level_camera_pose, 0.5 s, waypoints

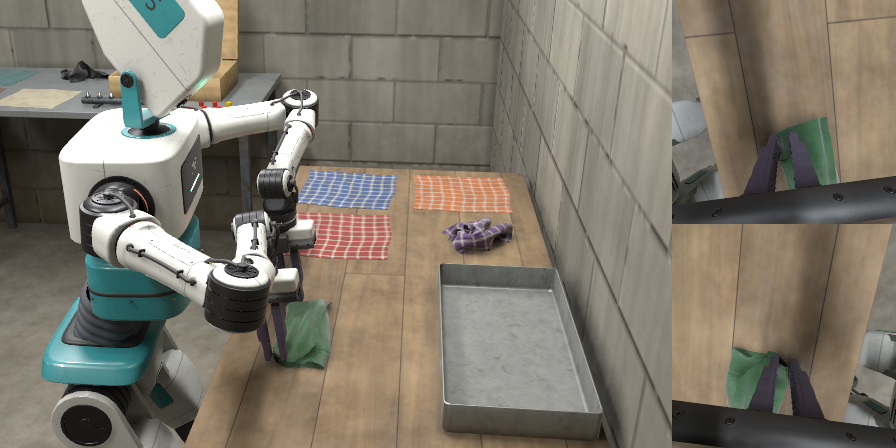R -115 847 1294, 13 99 -1, -99 13 10, 18. L -92 848 1515, 12 99 -1, 99 -13 -10, 18. Base. Camera 876, 0 41 91, 100 0 0
R471712573513599499401513510018 L477712629512599499599487490018 B500500500

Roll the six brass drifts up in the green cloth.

R472698564505599514401504510018 L479698637502599486599497490018
